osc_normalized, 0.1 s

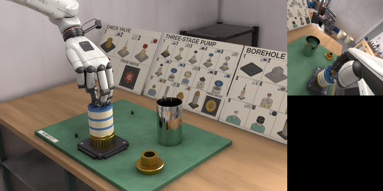R 567 134 187, 0 0 -100, -11 -99 0, 14, tips 17 50 176, 34 84 177, 8 86 178, -14 61 79, -31 59 72. Base. Camera -61 -712 594, 65 67 -36, 71 -71 -4

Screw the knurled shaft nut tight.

[0.000, 0.000, 0.000, 0.000, 0.000, 0.000, 0.99, 0.007, 0.005, -0.006, 0.000, 0.000, 0.000, 0.000, 0.000, 0.000, 0.000, 0.000, 0.000, 0.000, 0.000, 0.000, 0.000, 0.000, 0.000]
